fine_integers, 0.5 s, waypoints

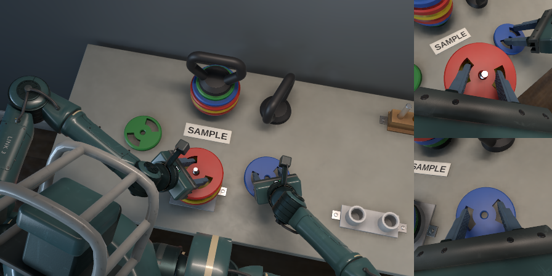R 396 -315 32, 60 23 -77, 37 -93 1, 56. L 339 -134 115, 44 -45 -77, -71 -70 1, 49. Base. Camera -74 -231 1335, 38 7 -92, 19 -98 1
39596,-31487,3207,-27928,-5420,-10212,5590,33918,-13375,11494,25257,-10478,8976,4881,0,0,0

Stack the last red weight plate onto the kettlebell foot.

39527,-31494,1699,-27943,-5409,-10208,5590,33836,-13300,9250,25228,-10467,9019,3883,0,0,0
